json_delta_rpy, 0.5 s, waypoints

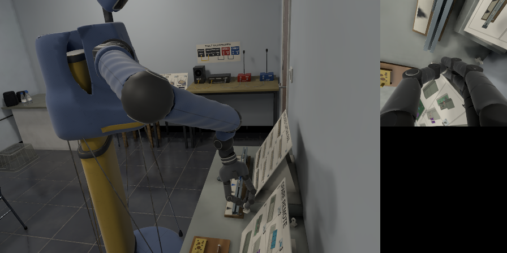R 516 -524 104, 21 -21 -95, 98 1 22, 0, tips 0 -5 174, 15 3 176, -15 7 177. Base. Camera 287 -1400 798, 6 93 -37, 99 -10 -10

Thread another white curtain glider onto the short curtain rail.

{"arm": {"position": {"x": -122.3, "y": 28.8, "z": -20.8}, "rotation": {"roll": 4.5, "pitch": 7.8, "yaw": 28.5}, "thumb": {"thumb_x": 0.0, "thumb_y": 20.8, "thumb_z": -12.7}, "index": {"index_x": 0.0, "index_y": -17.0, "index_z": -9.3}, "middle": {"middle_x": 0.0, "middle_y": -17.9, "middle_z": -8.7}}, "base": {"forward": 0.1, "left": 0.0, "turn_left": 0.0}}
